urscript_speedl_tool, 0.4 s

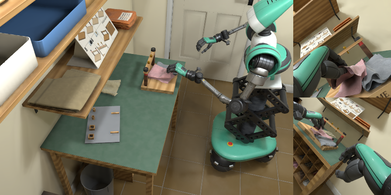R 428 1192 1847, -55 81 -18, -78 -58 -24, 29, tips 15 25 124, 21 69 125, 4 69 125, -12 70 122, -27 71 109. L 166 1192 1597, -78 52 35, 47 85 -24, 0, tips 15 -39 125, 22 -52 126, 4 -51 126, -12 -47 121, -28 -49 109. Base. Camera 1286, 0 67 74, 100 0 0

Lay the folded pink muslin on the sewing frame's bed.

speedl(in_tool([0.000, 0.000, 0.000, 0.00, 0.00, 0.00]), a=5) # right
rq_move(177) # right
set_thumb([0.000, 0.000, 0.000]) # right
set_index([0.000, 0.000, 0.000]) # right
set_middle([0.000, 0.000, 0.000]) # right
set_ring([0.000, 0.000, 0.000]) # right
set_little([0.000, 0.000, 0.000]) # right
speedl(in_tool([0.003, 0.039, -0.001, 0.00, 0.00, 0.00]), a=5) # left
rq_move(254) # left
set_thumb([0.000, 0.000, 0.000]) # left
set_index([0.000, 0.000, 0.000]) # left
set_middle([0.000, 0.000, 0.000]) # left
set_ring([0.000, 0.000, 0.000]) # left
set_little([0.000, 0.000, 0.000]) # left
set_base([0.000, 0.000, 0.000])
